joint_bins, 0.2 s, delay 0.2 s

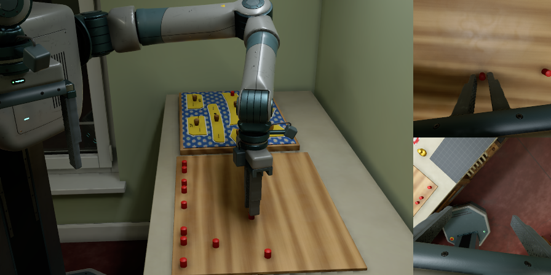R joints 110 60 -80 127 -65 106 -87, 433 -303 330, 0 0 -100, -38 -93 0, 128. L joints 98 34 -116 105 90 -67 113, 583 176 42, 0 0 -100, 69 -72 0, 24. Torso joints 643. Base. Camera 982 -707 677, -46 78 -42, 86 50 -2

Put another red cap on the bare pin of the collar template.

128 128 128 128 128 128 128 255 127 128 128 128 127 128 128 48 128 128 128 128
